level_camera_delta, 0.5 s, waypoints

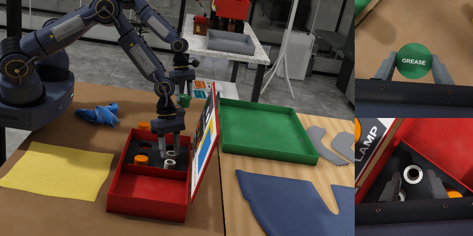R 66 673 1263, 21 94 -27, -80 0 -60, 45. L 114 633 1706, 21 94 -27, -79 0 -62, 57. Base. Camera 1573, 5 39 92, 99 -13 0

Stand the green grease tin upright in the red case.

R428454511511449519500 L474499308500535500490 B500500500
